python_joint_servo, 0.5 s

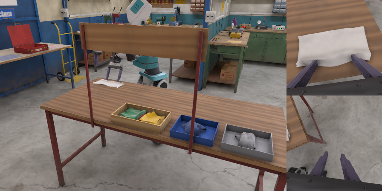R joints -50 122 42 113 98 -60 46, 468 -297 895, 21 6 -98, 2 -100 -6, 44. L joints 81 10 -99 107 55 -101 128, 441 44 818, 43 26 -87, 51 -86 0, 118. Torso joints 313. Base. Camera 1278 1944 1523, -49 -78 -39, -85 53 0
right.servo_j([-0.868, 2.137, 0.725, 1.967, 1.708, -1.048, 0.801])
right.gripper.move(0.044)
left.servo_j([1.416, 0.170, -1.735, 1.861, 0.963, -1.769, 2.242])
left.gripper.move(0.118)
torso.move(0.313)
base.move(0.000, 0.000, 0.000)

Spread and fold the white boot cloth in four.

right.servo_j([-0.868, 2.138, 0.725, 1.966, 1.709, -1.048, 0.800])
left.servo_j([1.418, 0.192, -1.737, 1.846, 0.955, -1.746, 2.212])
